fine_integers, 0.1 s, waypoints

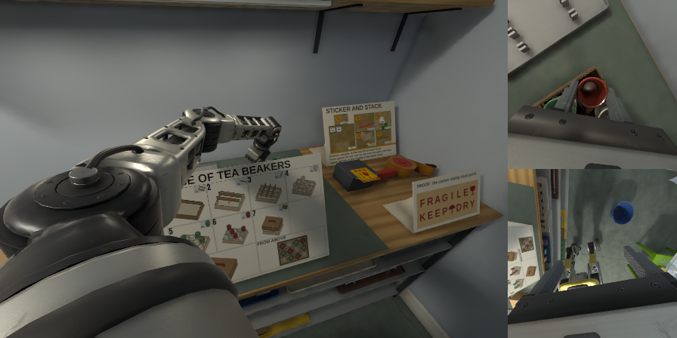R 358 -186 403, 0 0 -100, 0 -100 0, 110. L 475 586 72, -15 38 -91, 93 38 0, 51. Base. Head 52 36. Camera 94 69 527, 49 63 -59, 79 -61 0
35778,-18556,40262,-31416,-4,-5,11000,47546,58558,7187,-15474,-23037,-3362,5091,0,0,0,9090,6356

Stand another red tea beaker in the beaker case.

35803,-18552,40275,-31418,-5,-1,11000,47550,58557,7087,-15466,-23032,-3349,6592,-6,4,0,9038,6353
